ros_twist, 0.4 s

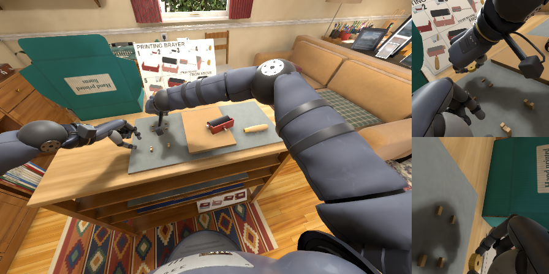R 658 120 57, 61 -23 -76, 35 94 0, 10, tips 15 30 124, 16 65 125, 6 44 63, -10 42 57, -22 41 51. L 473 197 83, 3 -40 -91, -94 29 -16, 12, tips 15 -27 124, 15 -66 126, 6 -43 74, -10 -40 66, -21 -39 60. Head -8 49. Camera 117 -11 469, 66 -10 -75, -14 -99 0

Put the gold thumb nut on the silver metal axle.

right_twist: {linear: {x: -0.022, y: -0.139, z: 0.117}, angular: {x: 0.21, y: 0.19, z: -0.07}}
right_gripper: {position: 0.000}
right_thumb: {thumb_x: 0.001, thumb_y: 0.004, thumb_z: -0.001}
right_index: {index_x: 0.000, index_y: -0.006, index_z: 0.000}
right_middle: {middle_x: 0.000, middle_y: 0.000, middle_z: 0.000}
right_ring: {ring_x: -0.001, ring_y: 0.002, ring_z: -0.002}
right_little: {little_x: 0.000, little_y: 0.000, little_z: 0.000}
left_twist: {linear: {x: 0.027, y: -0.102, z: -0.013}, angular: {x: 0.00, y: 0.08, z: 0.28}}
left_gripper: {position: 0.011}
left_thumb: {thumb_x: 0.000, thumb_y: -0.003, thumb_z: -0.001}
left_index: {index_x: 0.000, index_y: 0.000, index_z: 0.000}
left_middle: {middle_x: 0.000, middle_y: 0.000, middle_z: 0.000}
left_ring: {ring_x: 0.000, ring_y: 0.000, ring_z: 0.000}
left_little: {little_x: 0.000, little_y: 0.000, little_z: 0.000}
head: {pan: 0.00, tilt: 0.00}
